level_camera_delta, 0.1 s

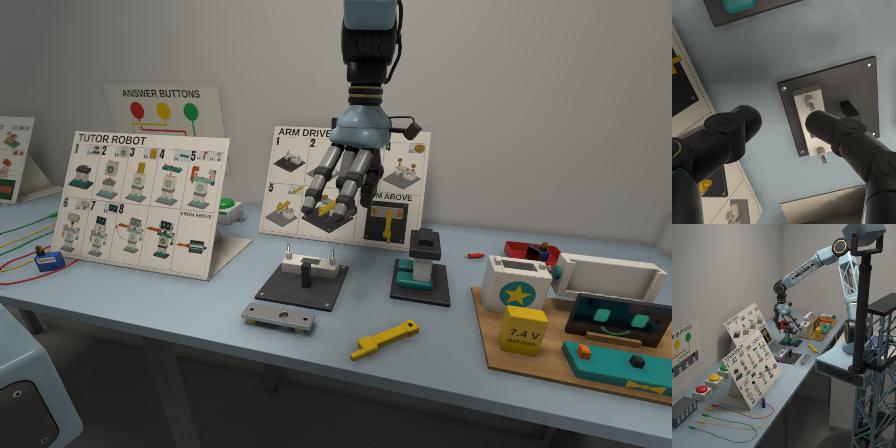R 46 205 572, -3 100 -5, -53 -5 -84, 34, tips 0 -30 176, 30 125 157, 0 27 178, -30 124 157. Base. Camera 369, 0 41 91, 100 0 0

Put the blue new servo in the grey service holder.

R499498498500500500501t500500500i500500501m500500500r500500500 B467500500
